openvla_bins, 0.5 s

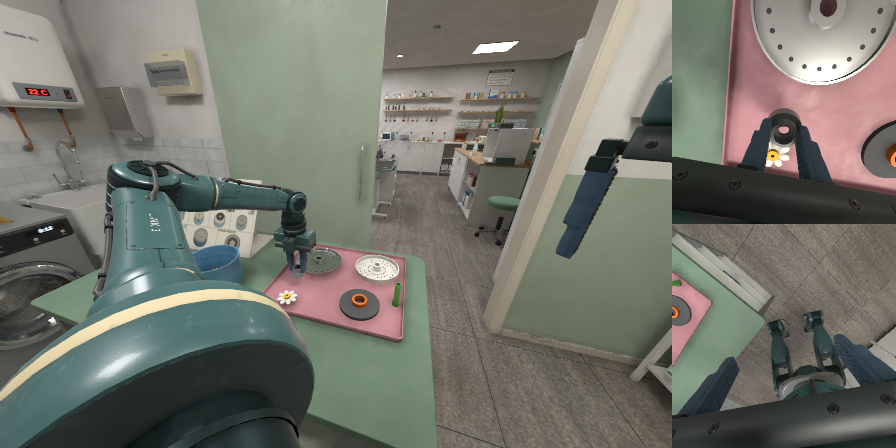R 241 36 151, 0 91 42, 59 34 -74, 110. L -116 130 678, 0 91 42, 95 13 -28, 28. Base. Head 54 24. Camera 472, 0 -91 -41

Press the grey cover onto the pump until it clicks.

128 128 128 128 128 128 255 50 96 124 128 129 129 44 128 128 128 128 128
